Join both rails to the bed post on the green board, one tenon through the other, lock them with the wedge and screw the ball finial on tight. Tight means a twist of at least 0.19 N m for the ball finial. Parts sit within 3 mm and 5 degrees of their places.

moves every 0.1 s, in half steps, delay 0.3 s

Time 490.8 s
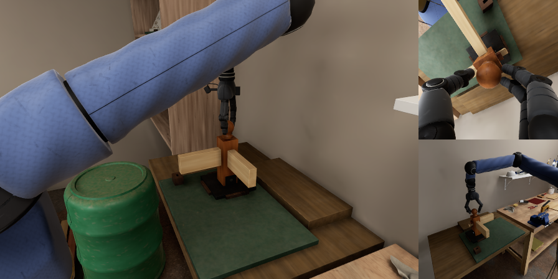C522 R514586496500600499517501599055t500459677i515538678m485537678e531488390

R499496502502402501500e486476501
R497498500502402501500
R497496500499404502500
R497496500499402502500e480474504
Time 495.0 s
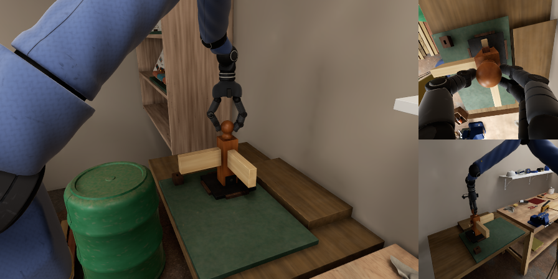C522 R514586496500600500600500507044t500465677i515532678m485532678e501451393

R497496500500604497500t500511497i500493498
R497496500500604497500m500494498
R497496500500604497500
R499496502500604497500
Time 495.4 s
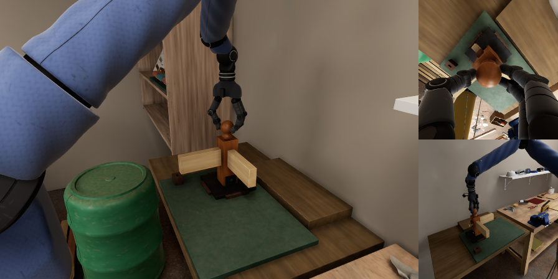C522 R514586496500600499585500447044t500465677i515532678m485531678e509457391

R498496499500602497500e525536505
R498496499498602499500t500513497i500492498m500493499
R498496499498602499500
R498496499500602497500
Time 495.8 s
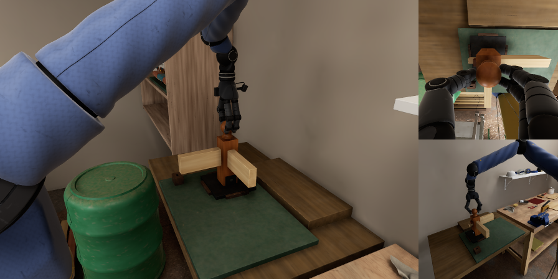C522 R514587496500600500523500403044t500465677i515532678m485532678e517465390

R498496499500602497500e519534506
R497496497498602499500
R497496497498600499500t500511497
R497496497500598497500e516532506
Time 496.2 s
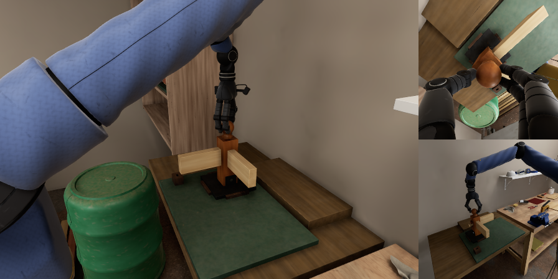C522 R515587496500600500449500414044t500465677i515532678m485532678e523473390

R497496497500598497500t500510497i500493498m500493498
R494496498500598500500
R494496498500596500500m500493498e513530506
R496496499500596497500
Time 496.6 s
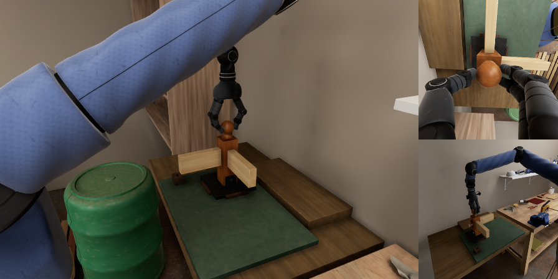C522 R515587496500600500404500472044t500466677i515532678m485532678e527479389

R493496499500598497500t500511497i500492498m500491498
R493496499500596500500t500513497i500490498m500490498e508524507
R494496500500592500500m500489498e499508507
R494496500498588499500e493496508
